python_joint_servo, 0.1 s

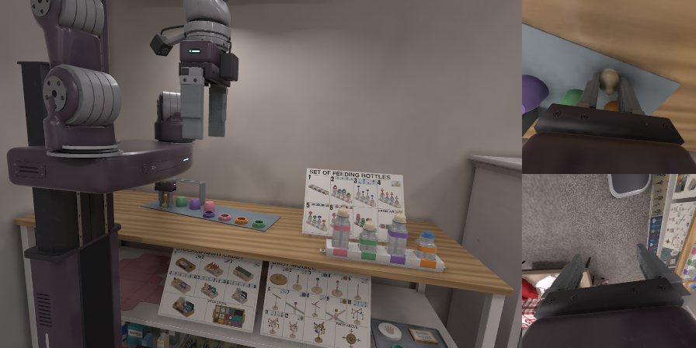R joints 12 -10 22 114 0 54 -12, 329 -247 441, 0 0 -100, 0 100 0, 94. L joints 122 87 14 39 0 40 -34, -211 620 25, 0 0 -100, -100 4 0, 34. Torso joints 865. Base. Camera 494 -681 455, -16 97 -17, 98 17 5
right.servo_j([0.216, -0.180, 0.379, 1.997, 0.000, 0.948, -0.216])
right.gripper.move(0.094)
left.servo_j([2.129, 1.510, 0.247, 0.687, -0.005, 0.699, -0.600])
left.gripper.move(0.034)
torso.move(0.865)
base.move(0.000, 0.000, 0.000)

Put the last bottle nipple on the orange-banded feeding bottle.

right.servo_j([0.217, -0.180, 0.379, 1.996, 0.000, 0.947, -0.217])
left.servo_j([2.125, 1.434, 0.282, 0.747, -0.004, 0.682, -0.596])
left.gripper.move(0.030)
